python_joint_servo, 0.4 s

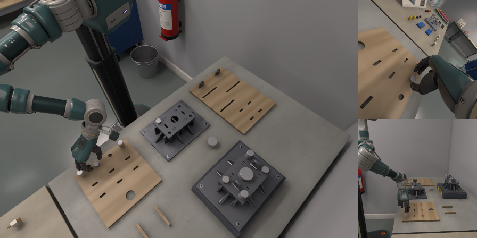R joints 91 90 -131 125 -142 89 -35, 293 -454 895, 1 -3 -100, -7 -100 3, 32, tips 15 23 125, 24 71 126, 6 71 126, -10 40 66, -21 39 60. Torso joints 774. Base. Camera 730 -512 1641, -30 44 -84, 85 53 -2
arm.servo_j([1.590, 1.580, -2.285, 2.190, -2.480, 1.551, -0.617])
arm.gripper.move(0.032)
arm.move_thumb(0.015, 0.023, 0.125)
arm.move_index(0.024, 0.071, 0.126)
arm.move_middle(0.006, 0.071, 0.126)
arm.move_ring(-0.010, 0.040, 0.066)
arm.move_little(-0.021, 0.039, 0.060)
torso.move(0.774)
base.move(0.000, 0.000, 0.000)

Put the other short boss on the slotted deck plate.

arm.servo_j([1.553, 1.544, -2.305, 2.155, -2.492, 1.497, -0.571])
arm.gripper.move(0.014)
arm.move_thumb(0.015, 0.032, 0.125)
arm.move_index(0.024, 0.060, 0.126)
arm.move_middle(0.007, 0.060, 0.126)
